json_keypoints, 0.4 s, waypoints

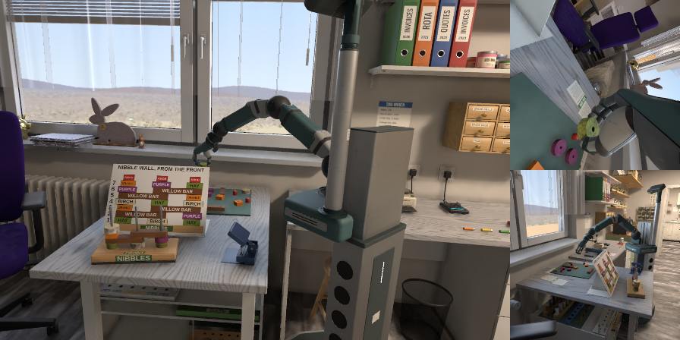R 801 114 973, 26 -32 -91, 79 62 0, 33, tips 15 22 124, 24 70 126, 6 70 125. Base. Camera -622 975 1341, 74 -63 -23, -64 -77 4
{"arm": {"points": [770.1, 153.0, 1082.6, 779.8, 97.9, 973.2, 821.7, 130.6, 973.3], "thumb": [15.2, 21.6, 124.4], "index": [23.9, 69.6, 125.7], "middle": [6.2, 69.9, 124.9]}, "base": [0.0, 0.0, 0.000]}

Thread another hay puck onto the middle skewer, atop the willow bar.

{"arm": {"points": [713.3, 206.0, 1146.6, 732.4, 156.5, 1037.2, 760.4, 182.6, 1037.0], "thumb": [17.0, 37.6, 121.3], "index": [22.7, 60.9, 123.6], "middle": [6.1, 63.2, 123.0]}}
